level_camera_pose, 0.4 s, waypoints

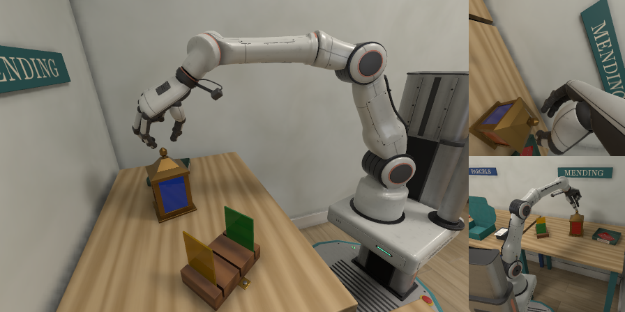R -235 208 638, -23 89 39, -88 -1 -48, 43, tips 21 34 176, 34 99 178, 9 99 178, -14 56 91, -30 56 80. Camera 473, -2 40 92, 100 5 0
R441552410477589539412499452043t500500500i500500500m500500500r500500500l500500500

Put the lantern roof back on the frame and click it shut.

R447537410478589539412499452069t500487500i500513500m500513500r500501503l501500503
